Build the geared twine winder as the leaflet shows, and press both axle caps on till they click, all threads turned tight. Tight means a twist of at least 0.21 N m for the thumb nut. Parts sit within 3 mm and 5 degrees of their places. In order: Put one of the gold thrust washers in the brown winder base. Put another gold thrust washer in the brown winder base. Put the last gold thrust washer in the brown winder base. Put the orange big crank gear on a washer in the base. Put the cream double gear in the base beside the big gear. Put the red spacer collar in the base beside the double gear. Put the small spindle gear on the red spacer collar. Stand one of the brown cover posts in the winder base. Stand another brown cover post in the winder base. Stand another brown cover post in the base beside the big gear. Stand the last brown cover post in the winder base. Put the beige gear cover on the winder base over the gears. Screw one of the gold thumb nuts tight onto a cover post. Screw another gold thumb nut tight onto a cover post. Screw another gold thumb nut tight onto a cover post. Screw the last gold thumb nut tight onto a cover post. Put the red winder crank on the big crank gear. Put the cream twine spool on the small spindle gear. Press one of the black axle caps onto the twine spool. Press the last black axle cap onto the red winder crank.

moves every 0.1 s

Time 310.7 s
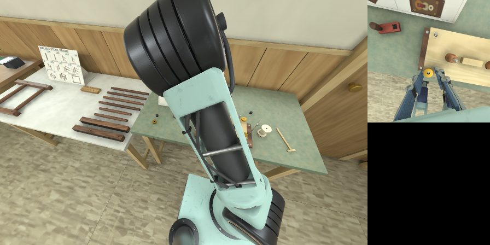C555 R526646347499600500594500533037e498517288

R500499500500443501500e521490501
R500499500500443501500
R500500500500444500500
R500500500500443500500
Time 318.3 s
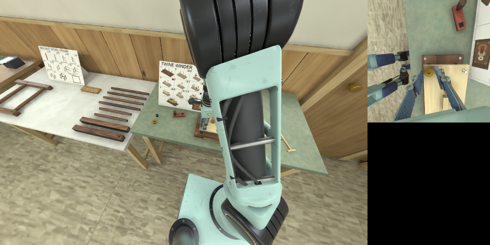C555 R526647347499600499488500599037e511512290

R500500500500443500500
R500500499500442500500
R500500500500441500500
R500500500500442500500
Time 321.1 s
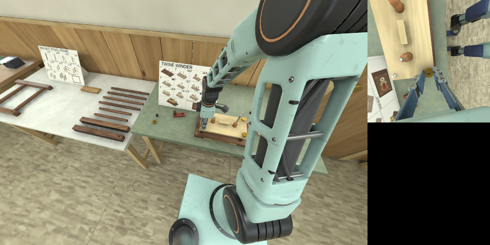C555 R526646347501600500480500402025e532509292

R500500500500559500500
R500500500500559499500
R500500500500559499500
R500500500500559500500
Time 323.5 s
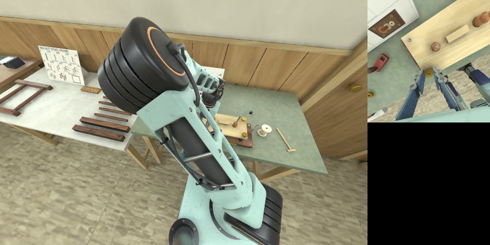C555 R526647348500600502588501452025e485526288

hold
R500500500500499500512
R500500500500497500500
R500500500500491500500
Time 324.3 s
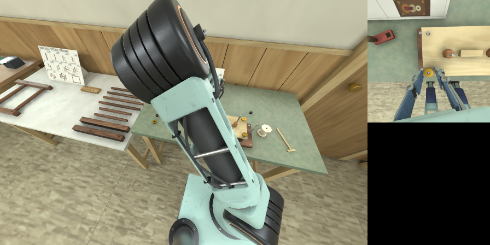C555 R526647348499600501599501512037e494520288

R500499500500442500500
R500499500500443500500
R500500500500442500500e520491502
R500500500500443500500
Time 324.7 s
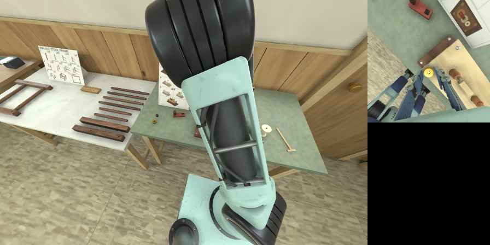C555 R526647347499600500553500585037e504515289

R500500500500443500500
R500500500500444501500
R500500499499443501500
R500500500500443500500
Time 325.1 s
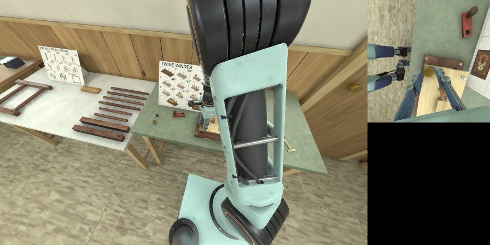C555 R526647347499600499469501595037e513512290

R500500500500444500500
R500500499500443500500e512497501
R500500500500442500500
R500500500500443500500
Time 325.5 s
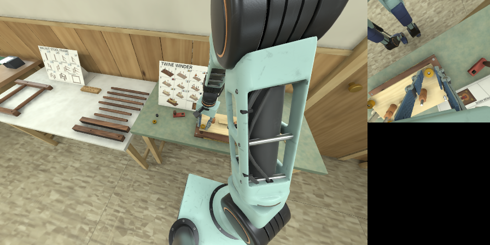C555 R526647347500600499407501538037e519510291

R500500500500443500500
R500500499500443500500
R500500500499443500500
R500500500499443500500
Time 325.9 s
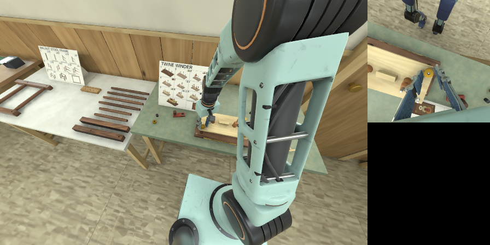C555 R526647347501600499412501453037e526509292

R500500501500443501500
R500500500500443501500
R501499500500443500500e511499500
R500500500500443500500
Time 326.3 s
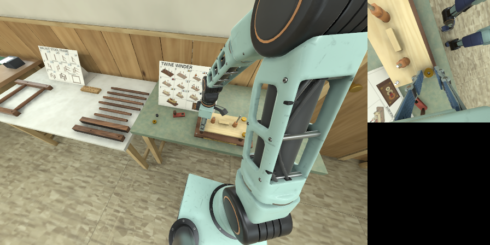C555 R526647347501600500479500402037e532509292

R500500500500443500500
R501500500500442500500
R500500500500443500500
R499500500500443500500
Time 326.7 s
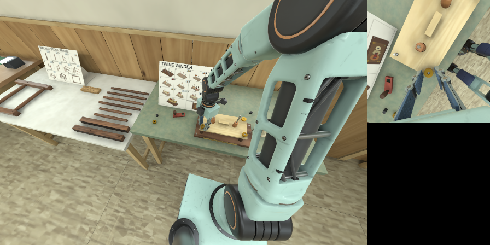C555 R526647347501600501562500421037e538509292

R500500500500443500500
R500500500499443500500e513502502
R500500500499442500500
R499500500500446501478e524505504
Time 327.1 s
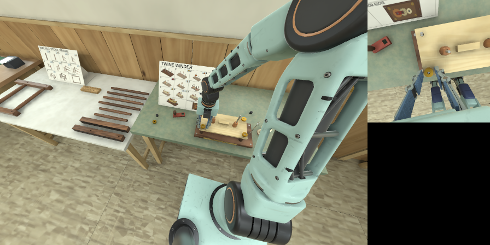C555 R526646347500600501600500497037e544509293

R500500500500467501500e523504504
R501500501500488500500
hold
R500501500500500500500
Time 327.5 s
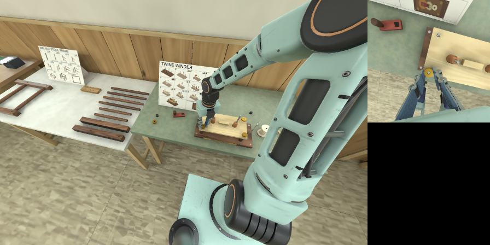C555 R526647348500600501596500528025e550511294

hold
hold
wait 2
R500501500500524500500e503501500
R500501500500549500500
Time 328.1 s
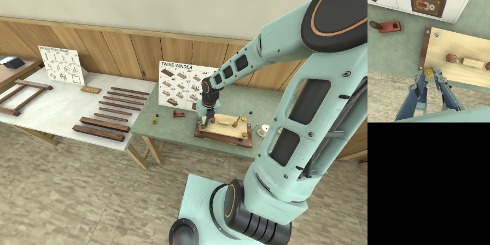C555 R526647348500600501599500515025e551511294

R500501500500558500500
R500501500501558500500
R500501500501558500500
R500501500500557500500
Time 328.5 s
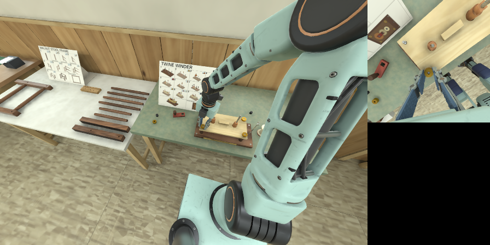C555 R526647348500600501574501433025e544509293

R500501500500557500500
R500501500500558500500
R500501500500559500500
R500500500500558500500
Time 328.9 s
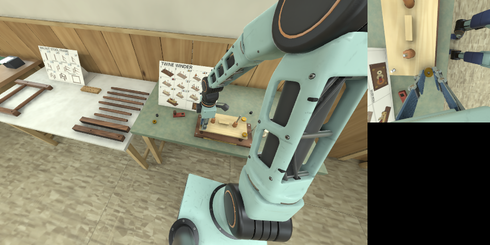C555 R526647348501600500495500400025e538509293

R500500500500557499500
R500500500500557499500
R500500500500557500500
R500500499500558500500
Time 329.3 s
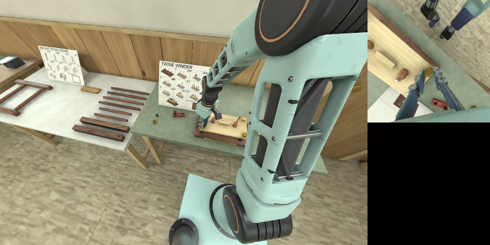C555 R526647347501600499421500439025e532509292

R500500499500558500500e483501499
R500500499500557500500
R500500499500558500500
R500500499500557500500
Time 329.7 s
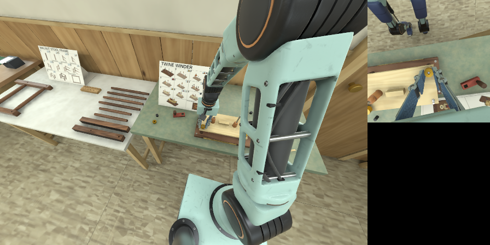C555 R526647347500600499402500522025e526509292

R500500499500557500500
R500500499500558500500
R500500500500558500500
R500500500500558500500
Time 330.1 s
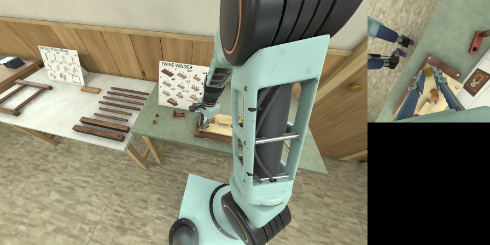C555 R526647347499600499455500589025e520510291

R500500500500557500500
R500500500499557500500
R500500500499558500500
R500500500500558499500e478507497
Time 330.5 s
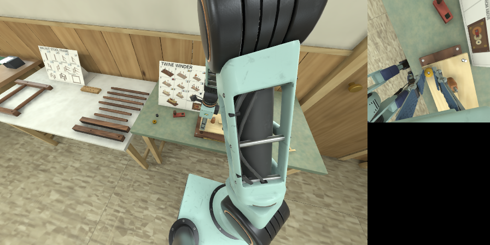C555 R526647347498600500539501592025e513512290

R500500500500557499500
R500501500500558500500
R500501500500558500500e472511498
R500501500500554500500
